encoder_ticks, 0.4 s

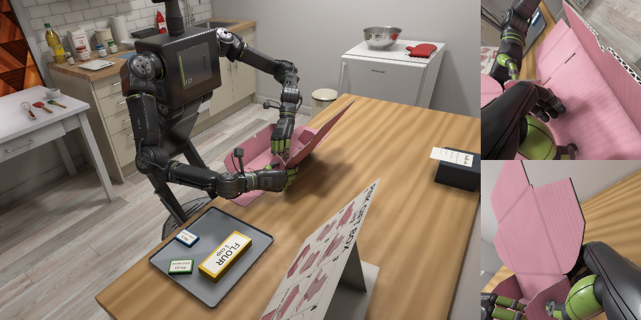R joints 30 25 -26 70 110 -52 2, 555 -85 909, -19 96 -22, 98 19 -1, 40, tips 15 21 125, 21 85 126, 4 67 125, -13 61 122, -28 62 109. L joints 54 35 -68 100 71 -55 -34, 469 41 858, 22 -1 -98, -8 100 -2, 47, tips 15 -16 124, 21 -78 125, 4 -78 125, -12 -78 121, -27 -80 109. Torso joints 434. Base. Camera 1023 -829 1519, -56 62 -55, 78 63 -7
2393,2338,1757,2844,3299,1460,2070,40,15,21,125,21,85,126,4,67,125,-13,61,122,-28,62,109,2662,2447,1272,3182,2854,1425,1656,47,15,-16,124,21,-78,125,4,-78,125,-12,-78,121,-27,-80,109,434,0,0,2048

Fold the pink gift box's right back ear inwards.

2377,2343,1739,2879,3295,1505,2081,27,15,29,124,21,79,126,4,57,124,-13,66,122,-28,68,110,2647,2443,1265,3165,2851,1438,1645,33,23,-25,124,21,-80,126,4,-78,125,-13,-79,121,-27,-80,109,433,0,0,2048
